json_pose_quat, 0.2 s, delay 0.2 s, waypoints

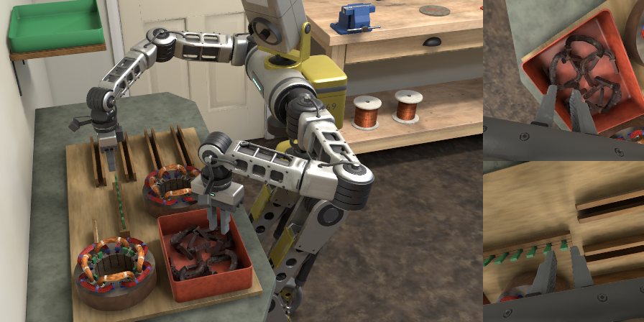R 535 -46 112, -1 0 -100, 3 -100 0, 21. L 310 380 172, 0 0 -100, 72 -69 0, 21. Base. Camera 509 1409 1028, -20 -81 -54, -97 25 -1
{"right": {"position": [0.535, -0.046, 0.112], "rotation": [0.001, 1.000, 0.013, -0.003], "gripper": 0.021}, "left": {"position": [0.310, 0.380, 0.172], "rotation": [0.000, 0.919, 0.394, -0.002], "gripper": 0.021}, "base": [0.000, 0.000, 0.000]}

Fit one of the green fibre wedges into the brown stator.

{"right": {"position": [0.537, -0.045, 0.099], "rotation": [0.001, 1.000, 0.010, 0.001]}, "left": {"position": [0.310, 0.379, 0.172]}}
